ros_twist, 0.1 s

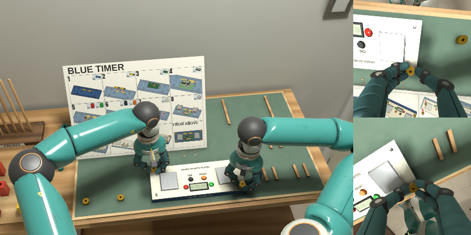R 372 -231 51, -2 -2 -100, -59 -81 3, 11, tips 0 -14 147, 12 14 148, -12 14 147. L 502 4 52, -1 -3 -100, 15 99 -3, 11, tips 0 14 146, 12 -14 147, -12 -15 147. Base. Camera -124 135 985, 63 -21 -74, -31 -95 1

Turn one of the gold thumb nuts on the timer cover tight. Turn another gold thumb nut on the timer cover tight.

right_twist: {linear: {x: 0.000, y: 0.000, z: 0.000}, angular: {x: 0.00, y: 0.00, z: -1.21}}
right_gripper: {position: 0.000}
right_thumb: {thumb_x: 0.000, thumb_y: 0.050, thumb_z: -0.020}
right_index: {index_x: 0.000, index_y: -0.041, index_z: -0.010}
right_middle: {middle_x: 0.000, middle_y: -0.037, middle_z: -0.008}
left_twist: {linear: {x: 0.001, y: 0.001, z: -0.007}, angular: {x: 0.00, y: 0.00, z: -1.28}}
left_gripper: {position: 0.000}
left_thumb: {thumb_x: 0.000, thumb_y: -0.054, thumb_z: -0.015}
left_index: {index_x: 0.000, index_y: 0.033, index_z: -0.008}
left_middle: {middle_x: 0.000, middle_y: 0.040, middle_z: -0.017}
cmd_vel: {linear: {x: 0.000, y: 0.000}, angular: {z: 0.00}}
